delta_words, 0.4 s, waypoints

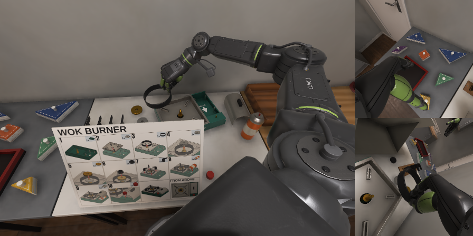R -36 445 525, -23 95 23, -85 -8 -52, 0, tips 14 41 123, 24 50 126, 7 52 125, -10 42 56, -22 42 51. L -614 293 208, 35 91 21, 88 -25 -40, 96, tips 15 12 123, 21 -106 124, 4 -106 125, -13 -107 122, -28 -104 102. Base. Head -36 51. Camera 614, 0 78 63, 100 0 0

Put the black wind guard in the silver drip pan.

R right 81 down 48 near 3 tipnear 1 ccw 16 tipleft 1t509542473i492476487m497478486r500500500l500500500 L right 0 B500500500
